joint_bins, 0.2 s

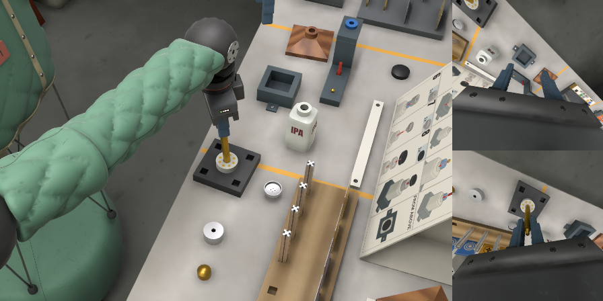R joints 119 36 -109 121 -75 75 -133, 634 -51 939, 8 4 -100, -53 85 -1, 13. L joints 113 50 -92 117 -70 97 -86, 643 185 1041, 0 0 -100, -44 90 0, 56. Torso joints 482. Camera 886 -811 1873, -19 59 -78, 95 31 0

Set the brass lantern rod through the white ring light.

127 124 128 122 135 134 124 0 128 128 128 128 128 128 128 131 128
